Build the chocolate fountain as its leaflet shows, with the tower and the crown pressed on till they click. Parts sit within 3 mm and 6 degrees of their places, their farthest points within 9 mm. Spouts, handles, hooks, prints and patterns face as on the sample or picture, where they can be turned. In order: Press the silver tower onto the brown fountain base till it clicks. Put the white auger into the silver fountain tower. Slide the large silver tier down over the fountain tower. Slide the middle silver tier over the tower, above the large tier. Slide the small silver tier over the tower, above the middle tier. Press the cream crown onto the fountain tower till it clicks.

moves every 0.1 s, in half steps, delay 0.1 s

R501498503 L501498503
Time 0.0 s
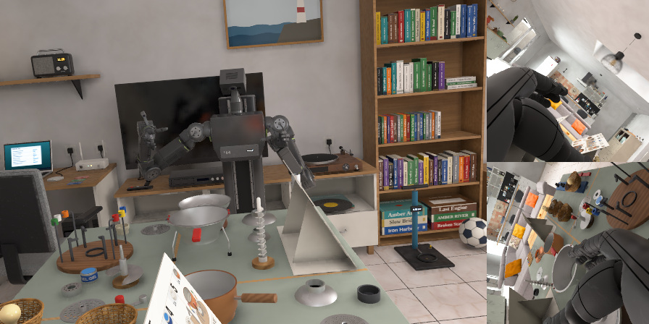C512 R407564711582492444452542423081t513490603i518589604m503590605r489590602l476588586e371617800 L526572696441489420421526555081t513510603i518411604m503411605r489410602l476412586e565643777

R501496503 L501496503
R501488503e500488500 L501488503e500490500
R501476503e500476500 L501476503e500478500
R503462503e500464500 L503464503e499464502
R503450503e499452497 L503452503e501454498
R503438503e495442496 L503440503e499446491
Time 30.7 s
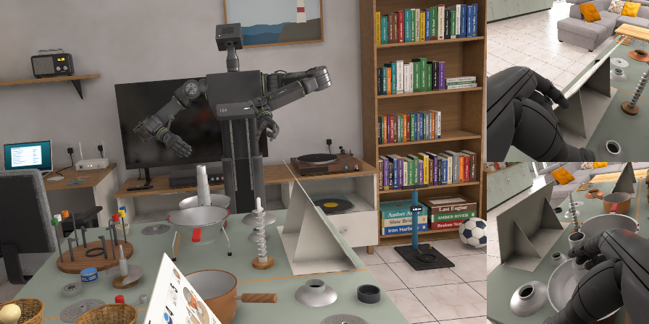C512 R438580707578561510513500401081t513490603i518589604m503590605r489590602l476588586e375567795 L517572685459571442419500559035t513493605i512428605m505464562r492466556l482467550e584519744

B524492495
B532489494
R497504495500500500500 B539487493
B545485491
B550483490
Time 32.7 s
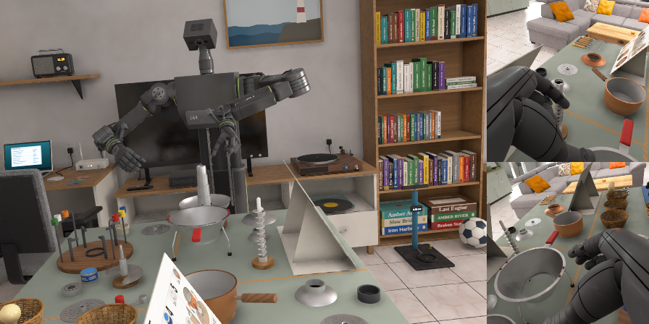C512 R400579647579561502504499400081t513490603i518589604m503590605r489590602l476588586e346567740 L477571618453570446425501566035t513493605i512428605m505464562r492466556l482467550e549519671

hold
hold
hold
hold
Lt500501500i501498501m500500502
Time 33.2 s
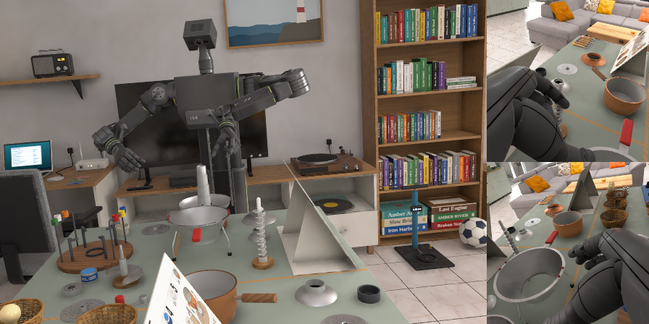C512 R400580646579561503504500400081t513490603i518589604m503590605r489590602l476588586e346567740 L477571617453571447425500566035t513493605i512428605m505464562r492466556l482467550e549519671

Lt500505500i502493501m499498513
Lt500511500i505488500m499483533
Lt500515499i505486499m500463540
Lt500513499i506489499m501454529
Lm501462512
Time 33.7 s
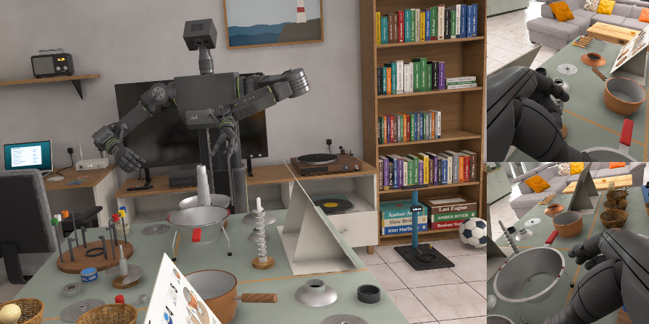C512 R400580646579561503504500400081t513490603i518589604m503590605r489590602l476588586e346567740 L477572617453571447425500566066t512506604i517414605m504441601r492466556l482467550e549519671

Lt500503499m501478501
Li500499500
hold
hold
hold
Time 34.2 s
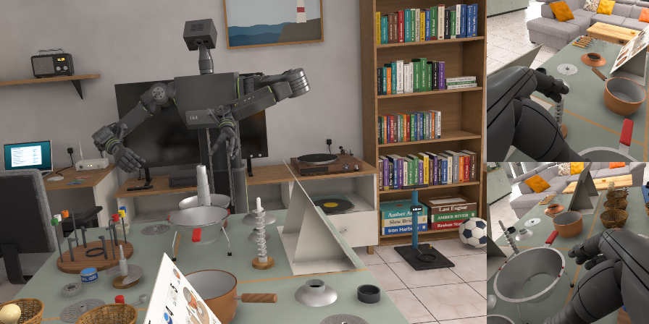C512 R400580646579561503504500400081t513490603i518589604m503590605r489590602l476588586e346567740 L477571617453571447425500566081t512511603i520410604m506411605r492466556l482467550e549519671

L514506490500498500500t500493502i500502501m500502500
L530514478500494500500t500487501i500508501m500508500
L551526460499488502500t500484501i500512501m500512500
L568534444497484501500t500488500i500512500m500512500e522520511
L582542434497482501500t500489500i500511500m500512500e520520511
